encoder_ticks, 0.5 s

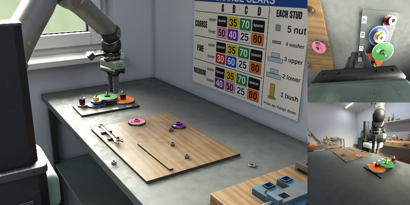R joints 44 44 -9 80 8 57 26, 430 -469 96, -1 0 -100, 99 15 -1, 22. Torso joints 512. Base. Camera -875 54 506, 84 -45 -32, -48 -88 -1
2551,2554,1940,2957,2136,2692,2343,22,512,0,0,2048

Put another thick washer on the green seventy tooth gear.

2507,2691,1946,2705,2137,2803,2401,0,513,0,0,2048
